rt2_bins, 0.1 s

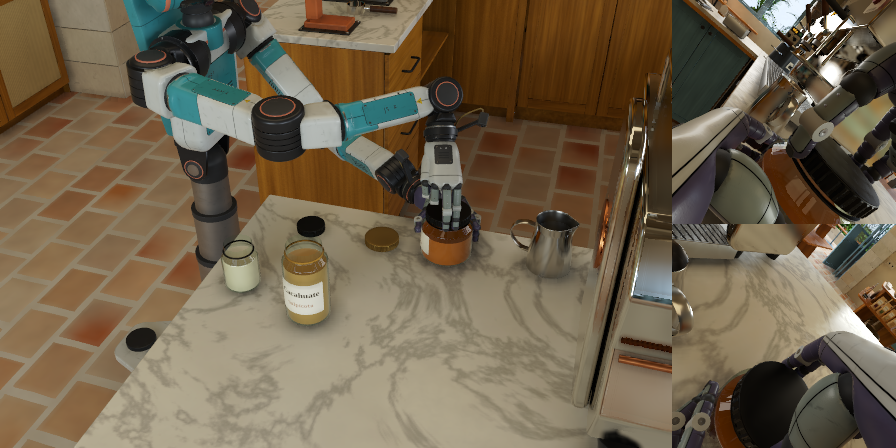R 664 -208 105, 0 1 -100, 31 -95 -1, 81, tips 14 2 123, 24 99 121, 6 97 123, -8 28 65, -17 31 56. L 672 -196 53, 30 -94 -15, -95 -31 0, 93, tips 15 19 118, 21 -98 121, 4 -97 123, -13 -97 120, -28 -91 104. Camera 877 -1378 909, -29 76 -58, 94 34 -4

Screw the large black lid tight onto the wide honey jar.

0 128 128 128 128 128 128 73 128 128 128 128 128 128 128 128 128 128 128 128 128 128 128 125 138 129 128 128 128 0 127 130 127 128 124 126 128 124 125 128 122 125 128 125 126
